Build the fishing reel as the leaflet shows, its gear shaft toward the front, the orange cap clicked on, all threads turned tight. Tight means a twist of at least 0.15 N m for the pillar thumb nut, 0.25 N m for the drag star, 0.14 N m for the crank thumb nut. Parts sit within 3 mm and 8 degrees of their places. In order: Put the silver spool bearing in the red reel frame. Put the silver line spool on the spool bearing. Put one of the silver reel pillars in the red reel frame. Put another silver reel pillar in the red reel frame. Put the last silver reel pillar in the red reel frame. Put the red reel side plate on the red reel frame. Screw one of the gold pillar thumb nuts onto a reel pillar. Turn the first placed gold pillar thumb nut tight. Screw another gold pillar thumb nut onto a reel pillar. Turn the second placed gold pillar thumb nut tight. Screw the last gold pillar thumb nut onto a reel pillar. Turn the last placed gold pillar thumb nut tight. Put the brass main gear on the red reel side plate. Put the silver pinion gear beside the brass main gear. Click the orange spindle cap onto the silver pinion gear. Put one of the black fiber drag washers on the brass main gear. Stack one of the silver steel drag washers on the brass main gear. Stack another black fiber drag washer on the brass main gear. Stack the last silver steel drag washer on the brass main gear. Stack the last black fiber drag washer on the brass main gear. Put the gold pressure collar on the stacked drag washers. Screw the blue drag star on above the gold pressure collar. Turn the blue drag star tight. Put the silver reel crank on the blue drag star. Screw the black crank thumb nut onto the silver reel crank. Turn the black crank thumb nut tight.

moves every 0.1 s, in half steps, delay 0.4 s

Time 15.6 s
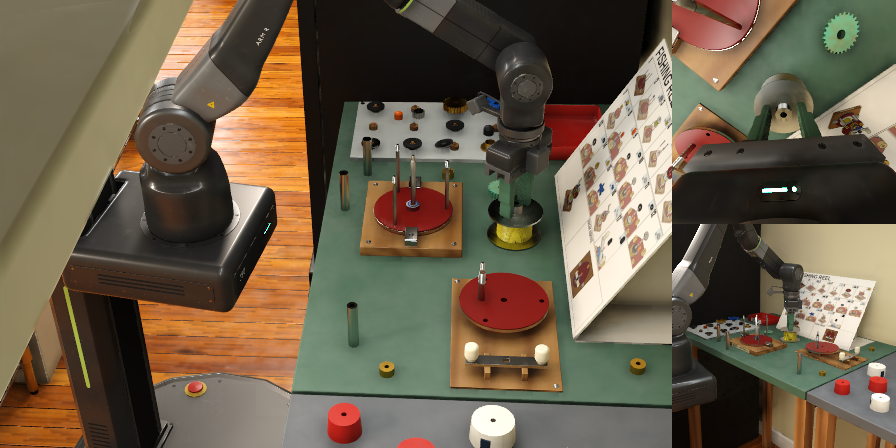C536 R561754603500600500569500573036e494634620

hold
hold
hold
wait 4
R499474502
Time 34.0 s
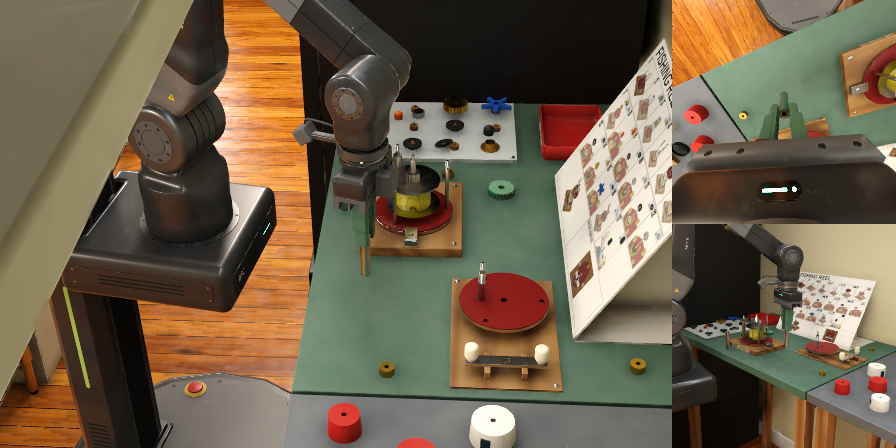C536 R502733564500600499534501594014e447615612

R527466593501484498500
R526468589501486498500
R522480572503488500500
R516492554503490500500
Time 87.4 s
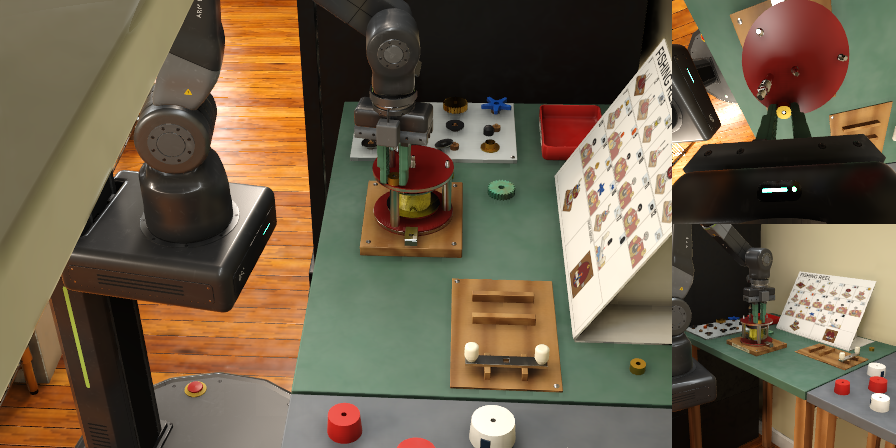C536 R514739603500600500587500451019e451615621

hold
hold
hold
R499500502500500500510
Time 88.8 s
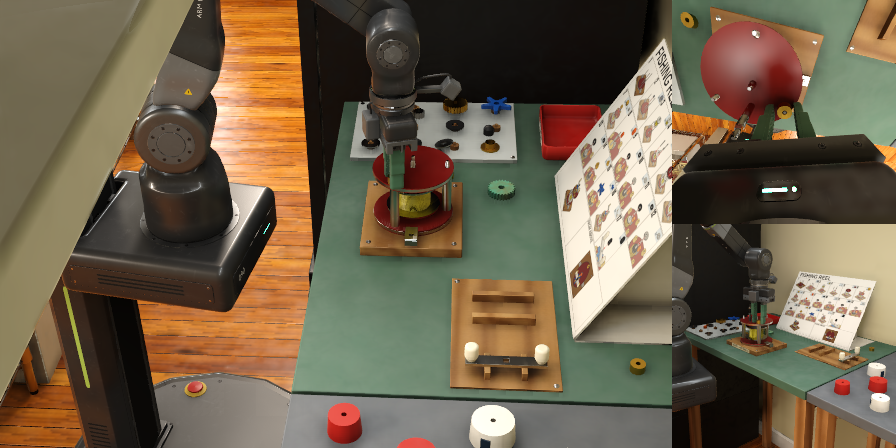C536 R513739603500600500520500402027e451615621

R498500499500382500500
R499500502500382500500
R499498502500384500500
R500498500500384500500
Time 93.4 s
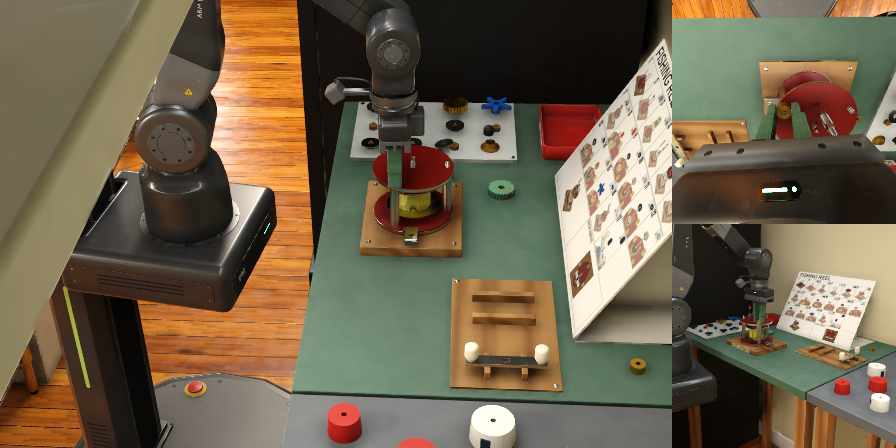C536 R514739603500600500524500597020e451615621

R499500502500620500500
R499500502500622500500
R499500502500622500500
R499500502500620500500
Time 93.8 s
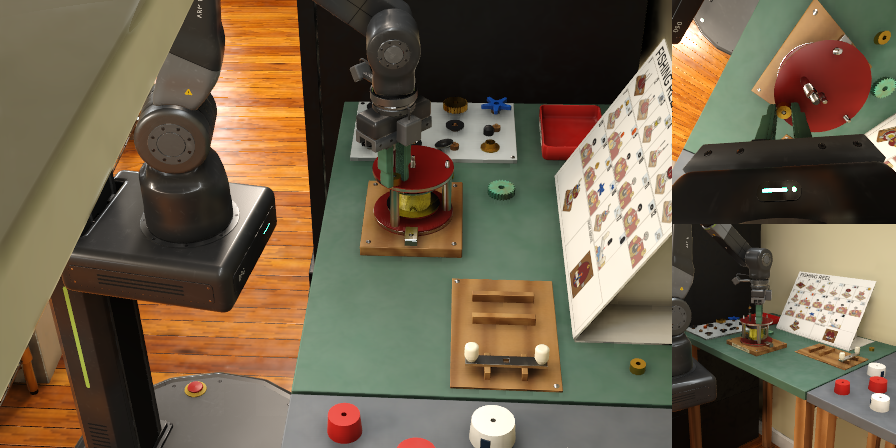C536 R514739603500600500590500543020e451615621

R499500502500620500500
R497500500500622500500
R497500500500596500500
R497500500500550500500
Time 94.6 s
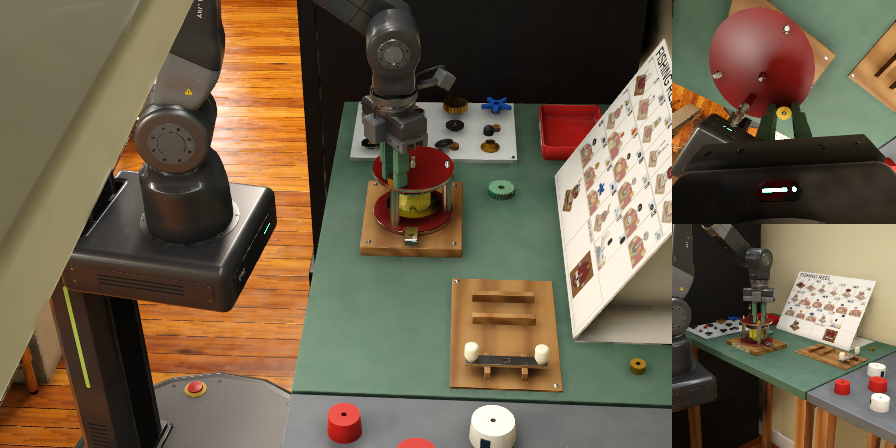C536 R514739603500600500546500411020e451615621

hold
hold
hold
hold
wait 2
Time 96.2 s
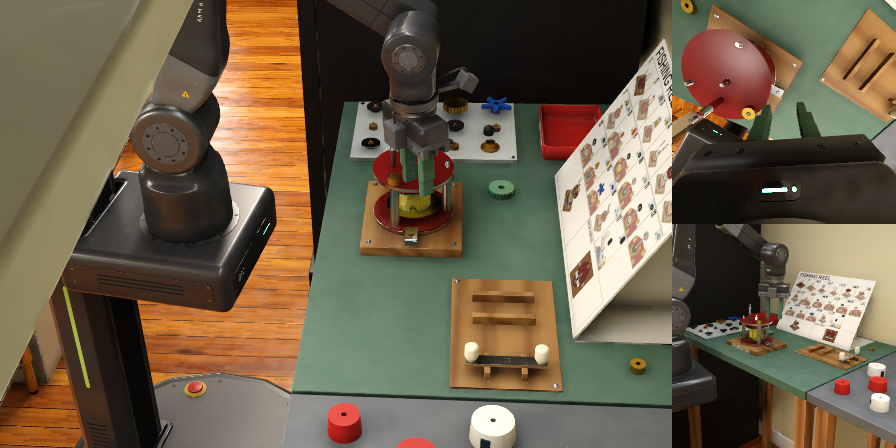C536 R526735587506600504549501413035e460617614

R562510414505496491500
R564510415505494491500
R565510416504494490500
R568510419504496490500
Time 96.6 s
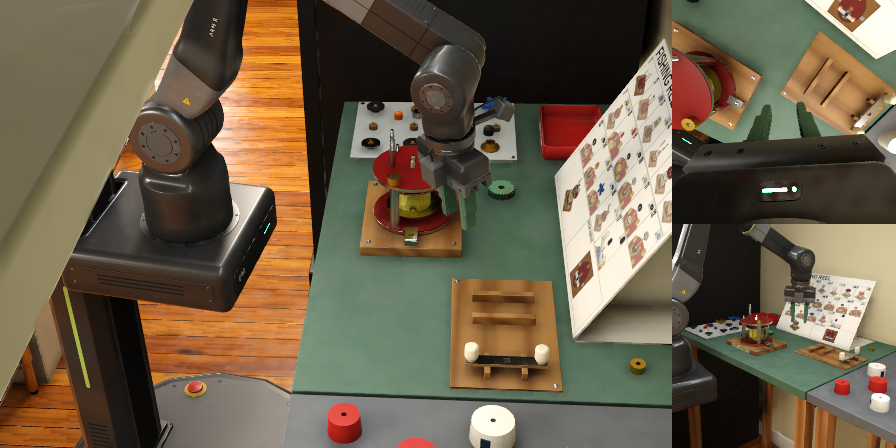C536 R539738568513599509552501415035e472624603

R573510423506496490500
R577510427508494488500
R581510432506494487500
R585510439506494487500
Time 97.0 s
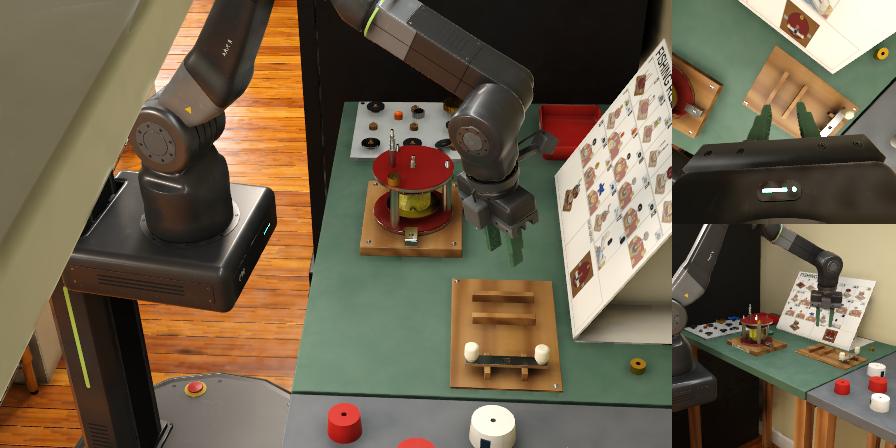C536 R554740550519597513556500417035e484633591

R592510447509494487500
R595516453508494488500
R584540462506494490500
R565562472505496491500
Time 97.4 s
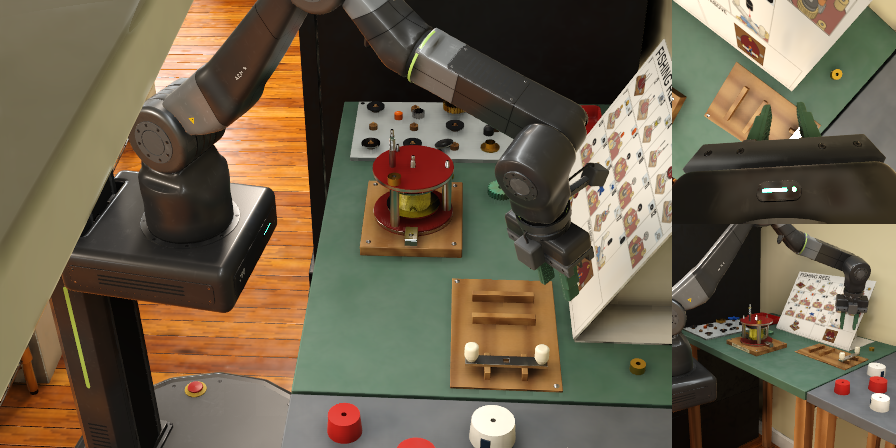C536 R571742534526595519559500419035e496647579

R537568485
R514558496
R503534503
hold
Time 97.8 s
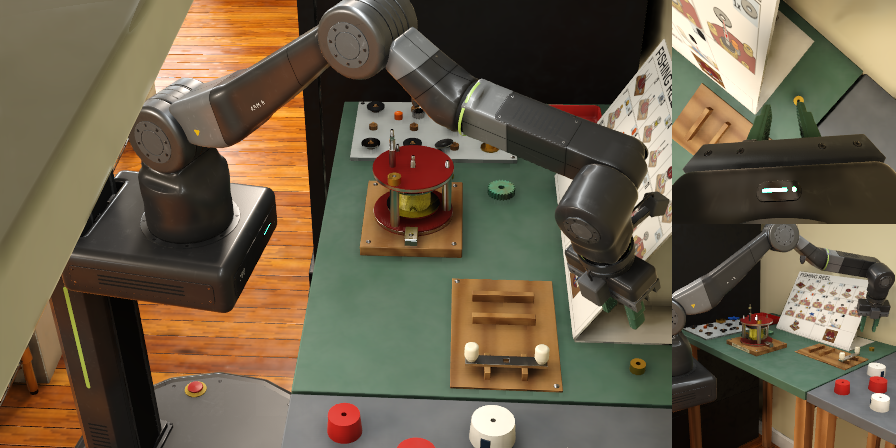C536 R590749525531591526563501422035e507668569

hold
hold
hold
hold
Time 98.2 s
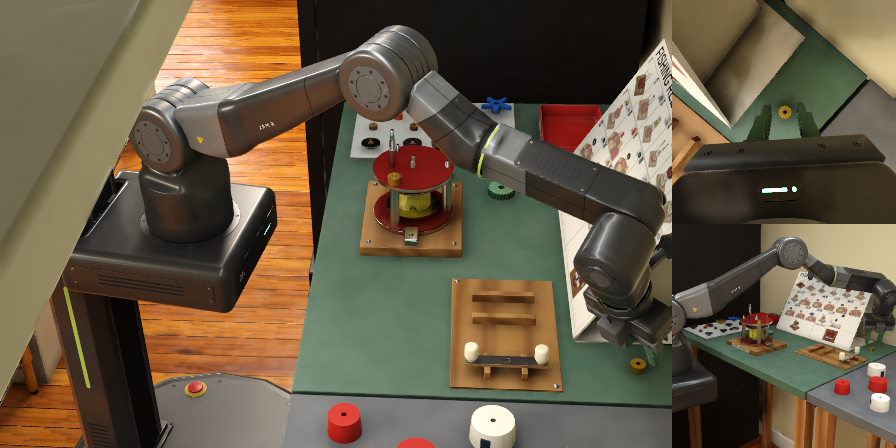C536 R593759523532591527563501422035e510673568

R497496503
hold
R499496504
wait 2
R499512502
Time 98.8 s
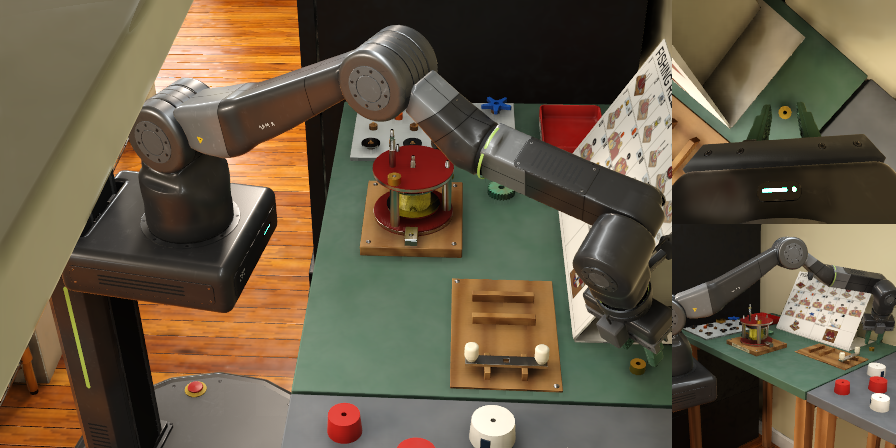C536 R593759523533591527563500422035e510673568

R497524500
R497530500
R499522502
R500512503
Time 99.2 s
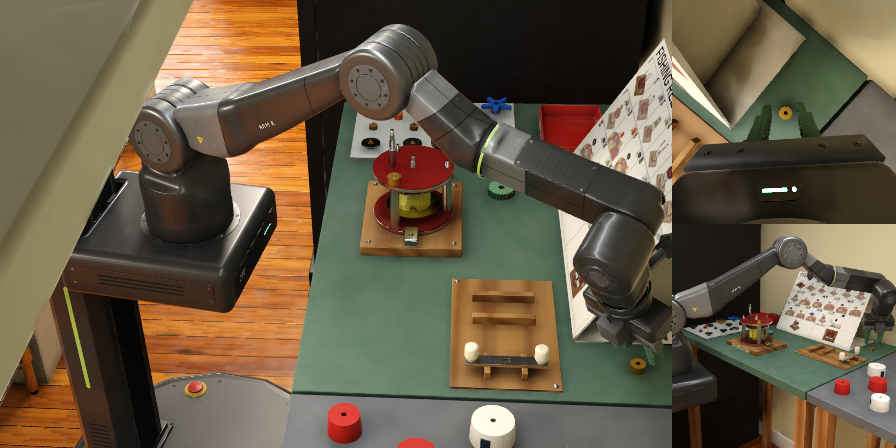C536 R593760524533591527563500422035e510673568

hold
hold
hold
R497498503500500500465
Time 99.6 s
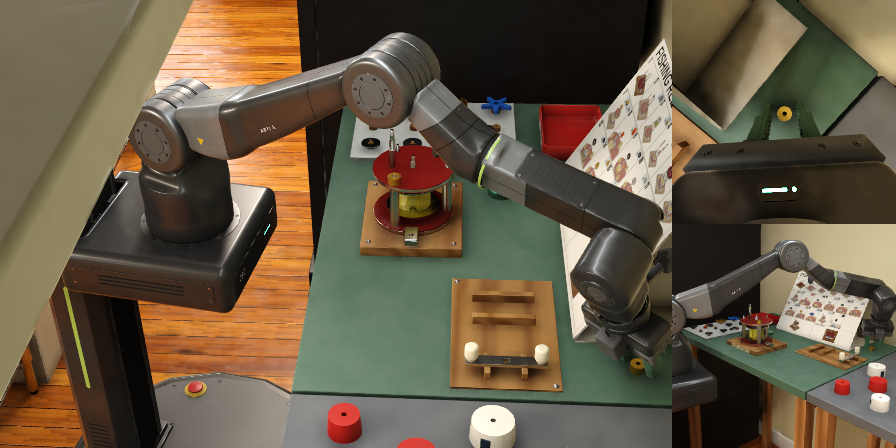C536 R593765523532591527563501422035e511676567

hold
R499498502
hold
hold
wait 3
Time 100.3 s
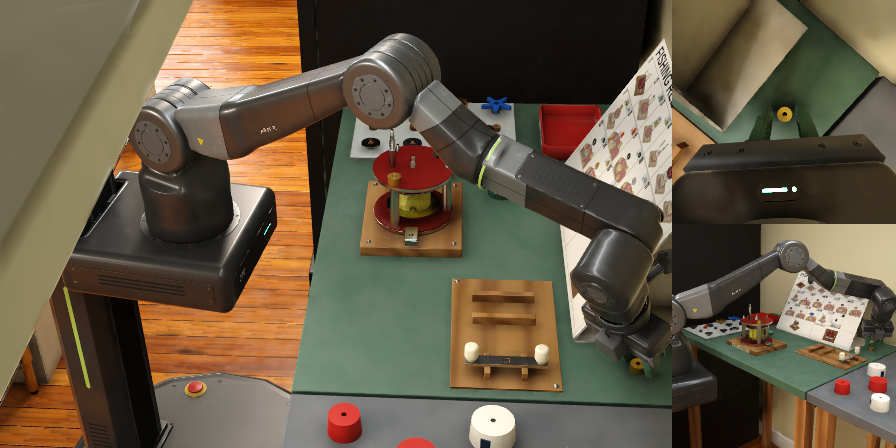C536 R593765523532591527563501422019e511676567

R478484510498498499500
R454470519498494499500
R427462529500492500500
R409470537502492501500
R401470543500490500500
R401470549499488502500
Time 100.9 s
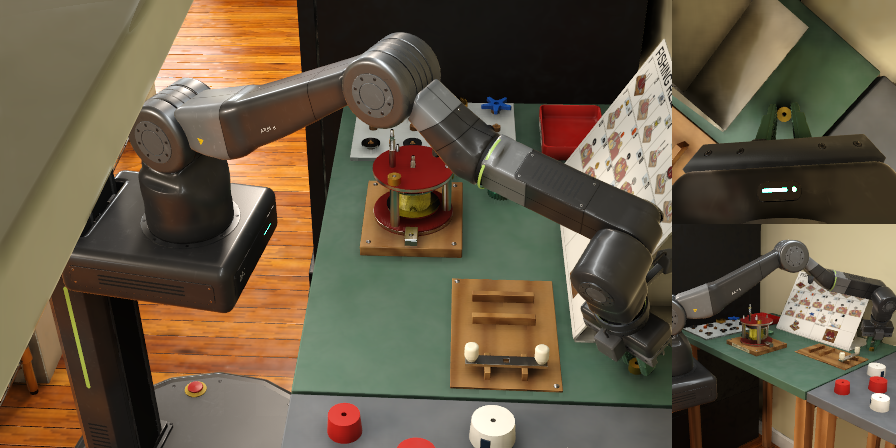C536 R591764524533591527564500423019e508670568

R409470564500486503500
R420468576502486501500
R432466587502486501500
R441466595502488501500
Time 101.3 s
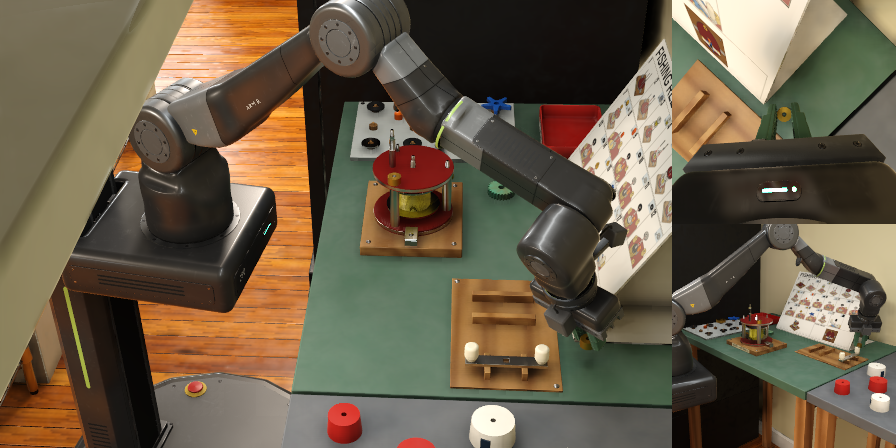C536 R572757532531590529569499427019e496652573

R453468599500488503500
R460468603499490502500
R464468604500490500500
R469466605502490501500
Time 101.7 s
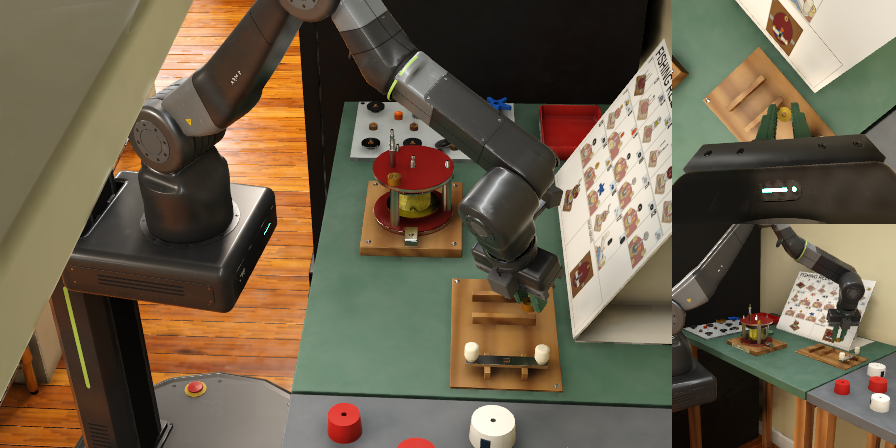C536 R555751548528591532575500434019e486637583

R471468605502490501500
R473468607500490500500
R473468607500490500500
R476468606502490501500
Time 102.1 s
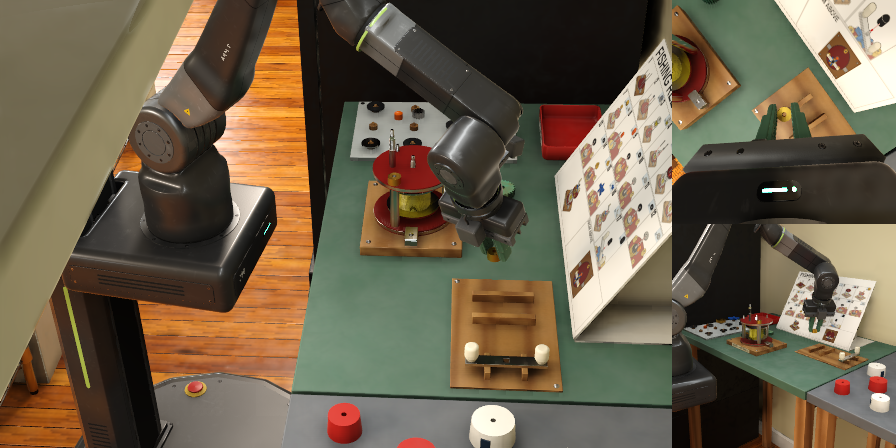C536 R547744569525591533580500440019e477627596

R474468605503490500500
R474472602501490498500
R477482587500492500500
R483492565502494501500
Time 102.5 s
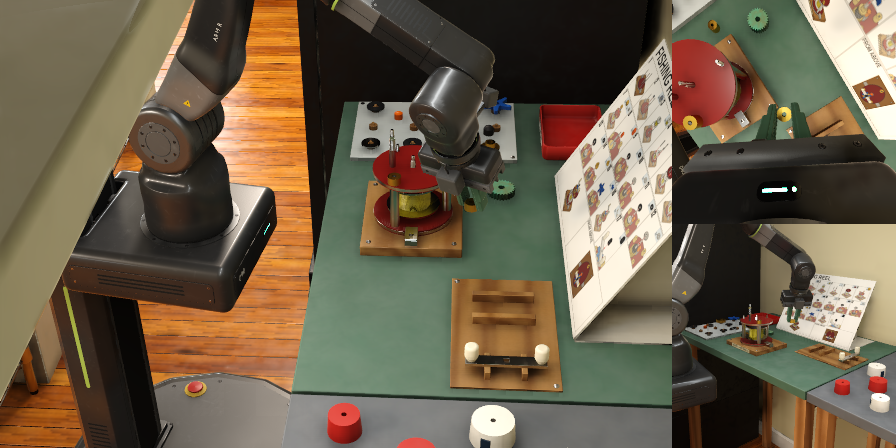C536 R541738592522591535584500446019e467621609

R489498533502496501500
R496500510
R500500500
hold
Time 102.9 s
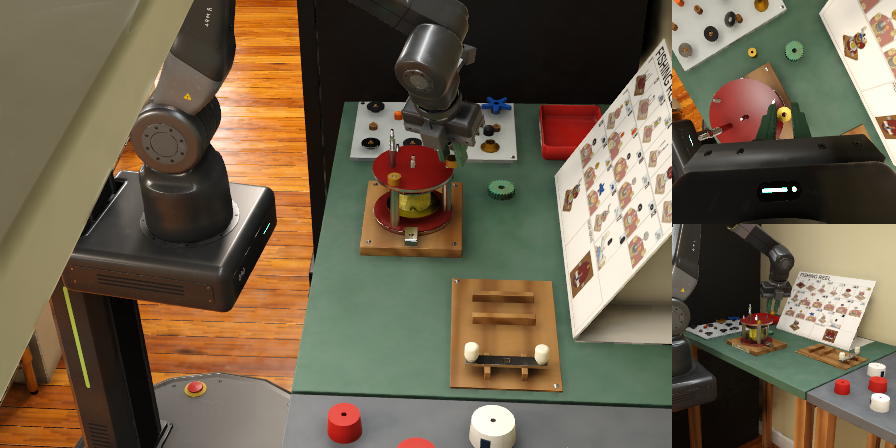C536 R536733612520591536587500451019e459617616

hold
hold
R498500499
hold
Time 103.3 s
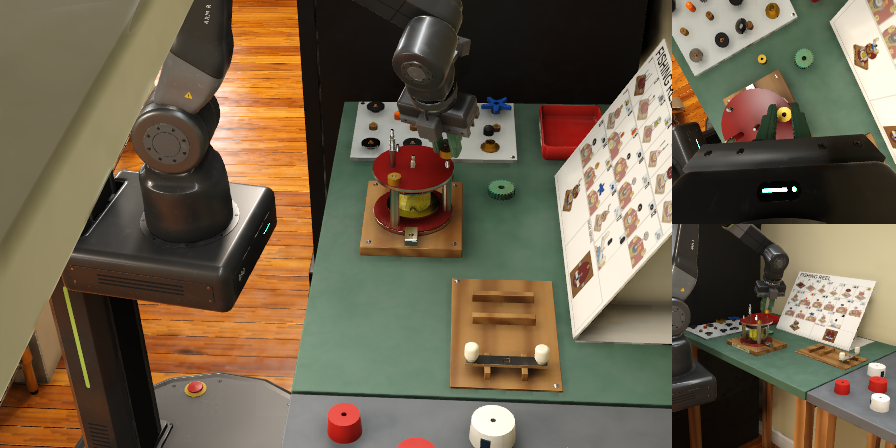C536 R535733614519591537588501452019e459617617

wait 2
R499504502
R499510502
R499512502
R500512500
R498514499
R497514500
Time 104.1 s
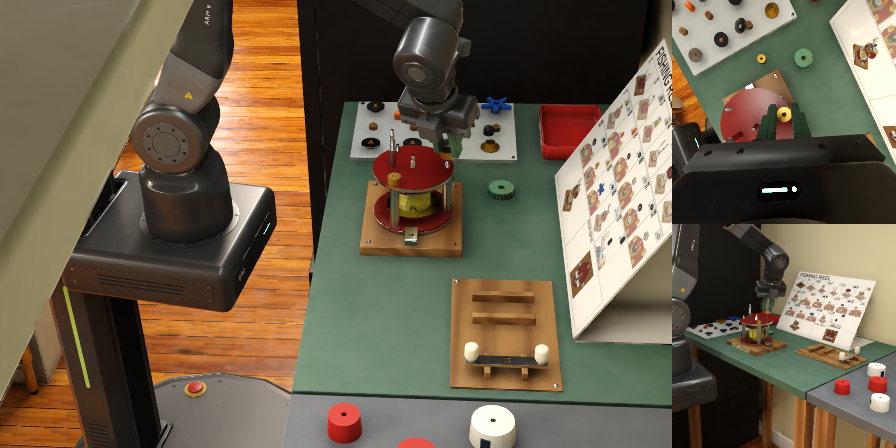C536 R535734614519591537588501452019e460617616

hold
hold
R497500500500500500510
R497500500500500500508
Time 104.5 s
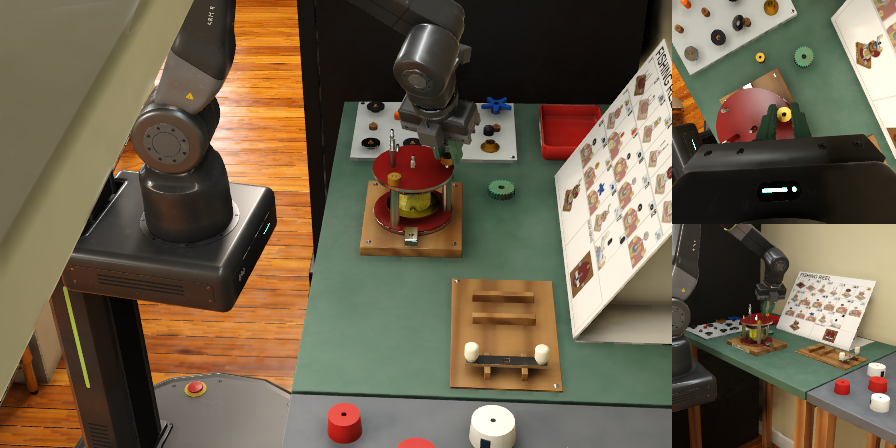C536 R536737614519591537588501452019e462618616

hold
hold
hold
hold
R499500502499500502500
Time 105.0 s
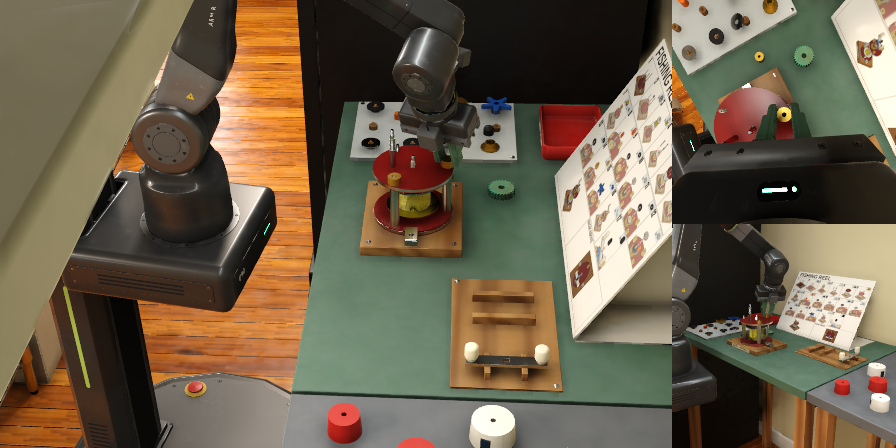C536 R536737614520591537588500452019e462618616

R498500499486500507500
R497500497473500513500
R495500496466500518500
R495502496464500519500
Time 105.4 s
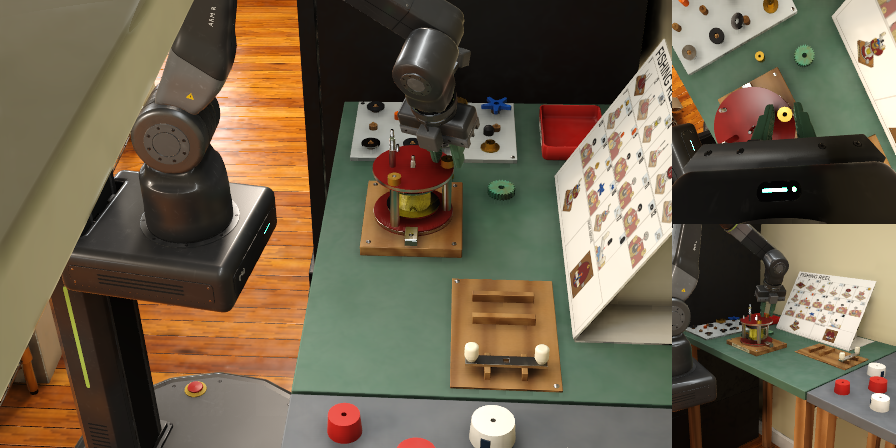C536 R535738614519591537588501452027e462618616

R497502495464500519500
R498502496467492516500
R497500497479452508500
R496500499492410503500
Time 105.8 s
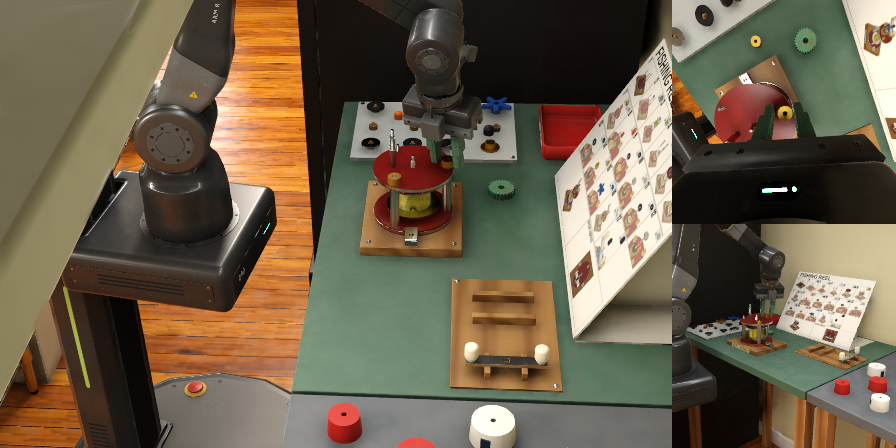C536 R535738613508598515588500452027e463618621

R498498499500390500500
R498500499501386498500
R498500499500386500500
R497498500500386500500
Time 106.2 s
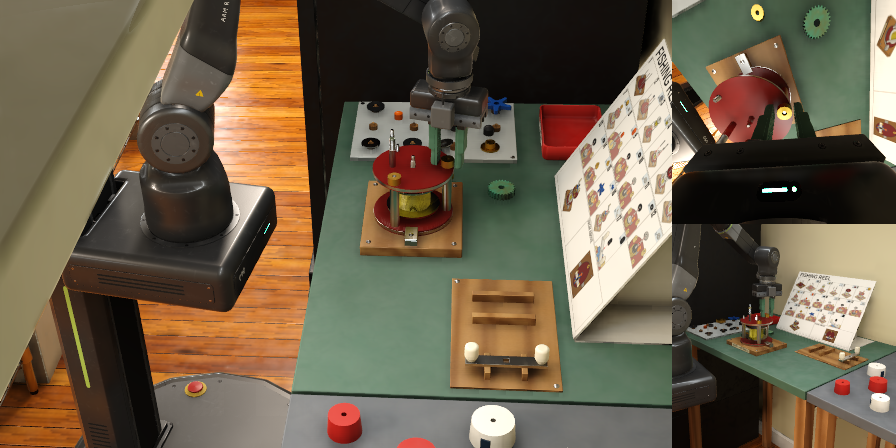C536 R535738613500600500599500484027e466619624

R499498502500386500500
R497498500500386500500
R497500500500384500500
R498500499502384501500
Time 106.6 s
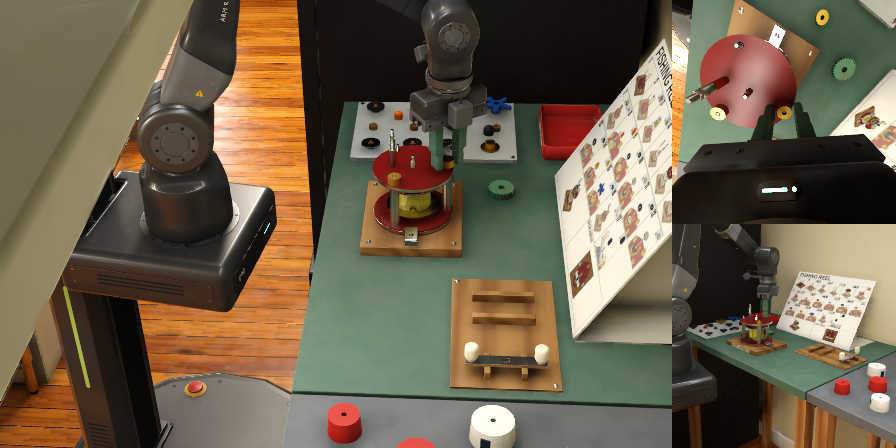C536 R535738613500600500578500563027e466619624

R498500499500386500500
R500498500500386500500
R499498502500384500500
R497500500500384500500
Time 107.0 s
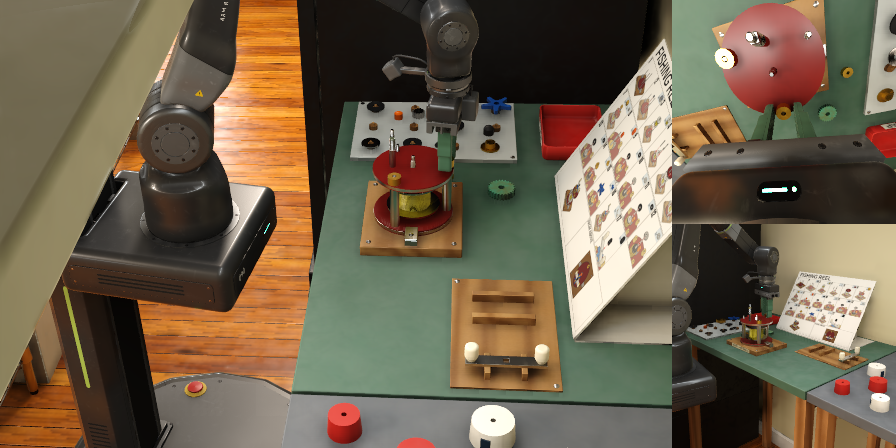C536 R535738613500600500505500600027e465619624

R498500499500386500500
R498498499500386500500
R500498500500386500500
R497498500500384500500
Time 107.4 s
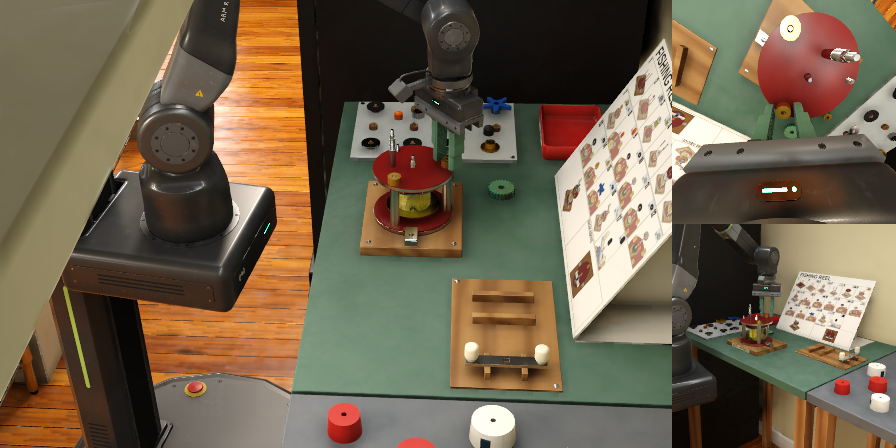C536 R535738613500600500428500570027e465619624

R497500500500384500500
R497500500500386500500
R500500500500386500500
R500498500500386500500
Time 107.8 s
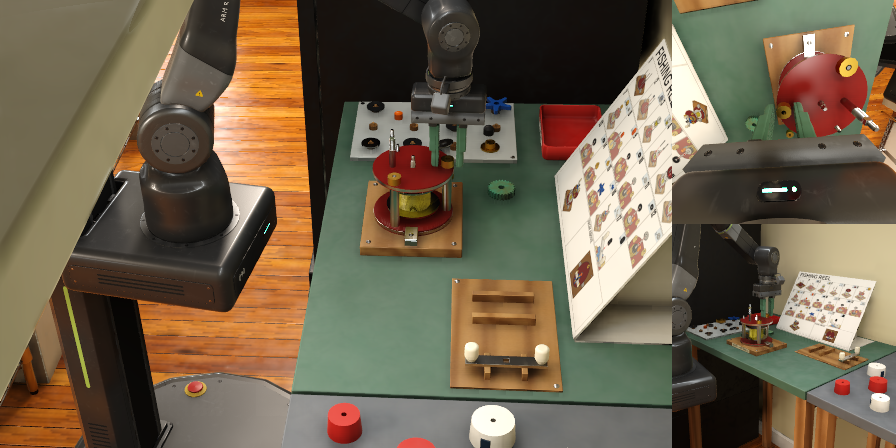C536 R535738613500600500400500493027e466619624

R498498499500384500500
R497498500500392500500
R497500500500432500500
hold
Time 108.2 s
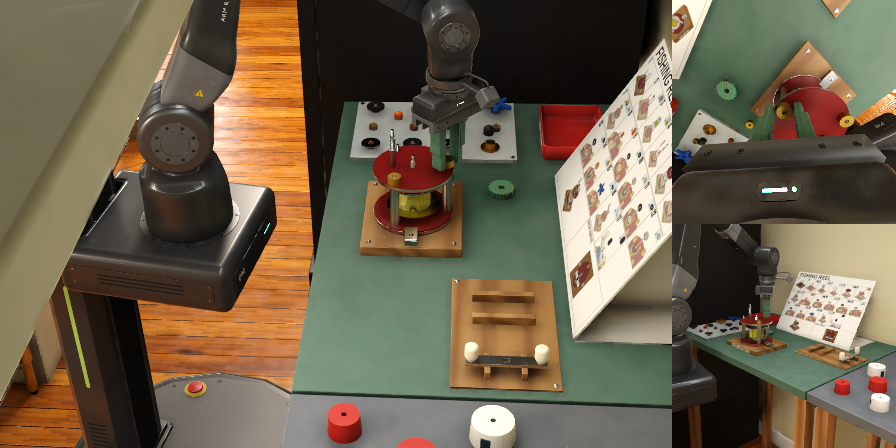C536 R535738613500600500439500421027e466619624

hold
R498498499
hold
hold
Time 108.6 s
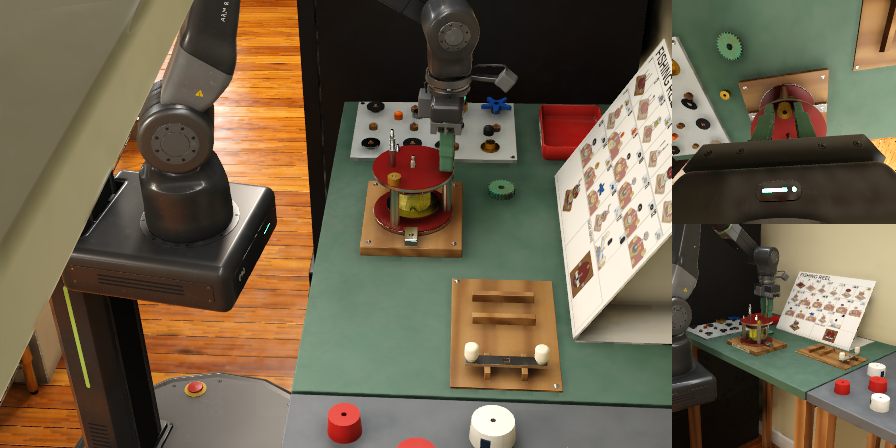C536 R535738613500600499486499401027e466619624

R498498499500500500473
hold
R499500502
R499500502
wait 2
R499500502501524498500
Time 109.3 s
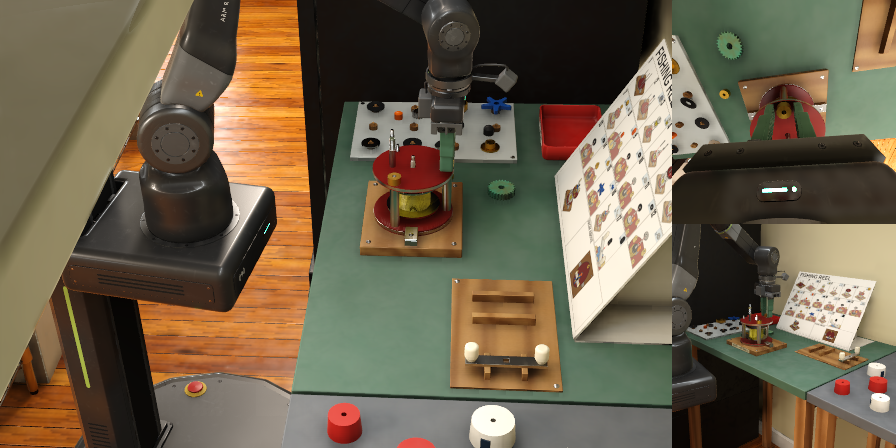C536 R535738613500600499486499401020e466619624

R499500502501568498500
R499500502500602500500
R499500502500612500500
R497500500500614500500
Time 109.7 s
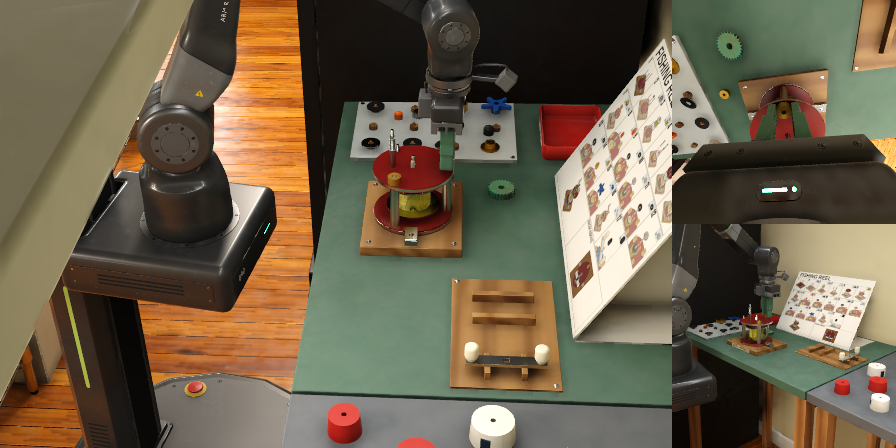C536 R535738613500600500479500402020e465619624

R497500500500614500500
R497500500500614500500
R497500500500614500500
R497500500498614499500
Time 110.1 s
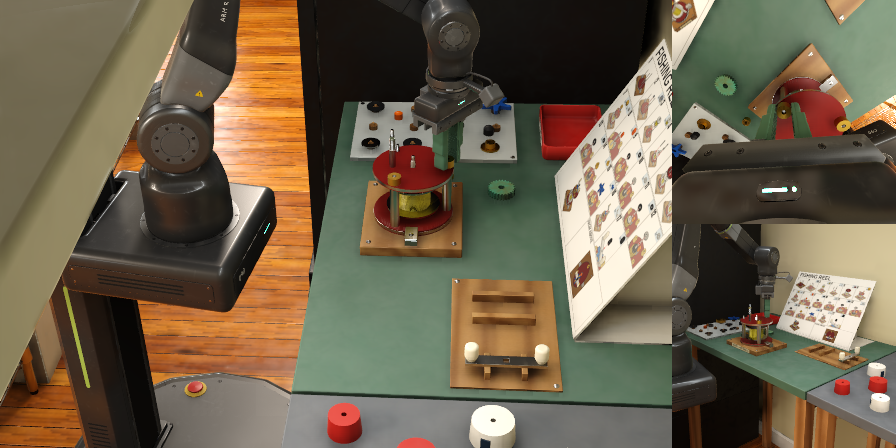C536 R535738613500600500416500445020e466619624

R497500500498612499500
R497500500500612500500
R497500500500614500500
R497500500500614500500
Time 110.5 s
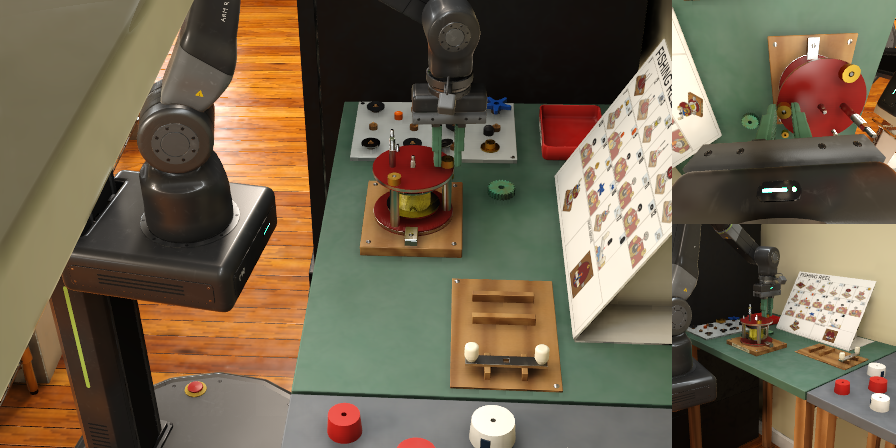C536 R535738613500600500403500525020e466619624

R497500500500614500500
R497500500500614500500
R497500500500614500500
R497500500498614499500
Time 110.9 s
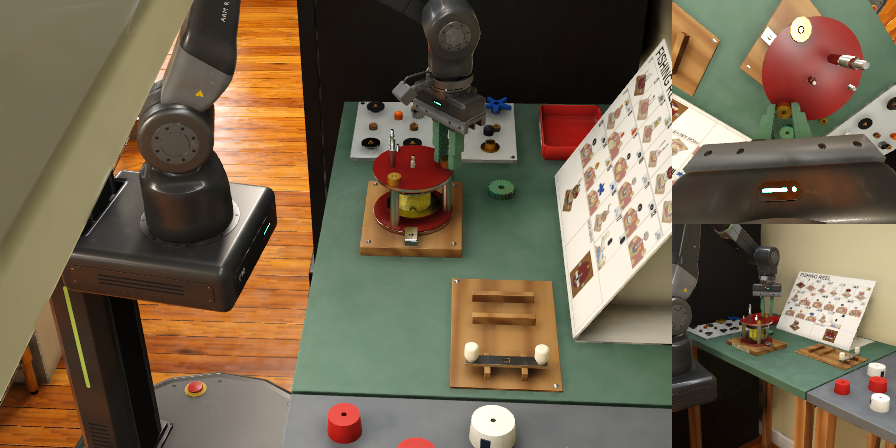C536 R535738613500600500453500588020e466619624

R497500500498614499500
R496500502500614500500
R496500502500614500500
R496500502500614500500
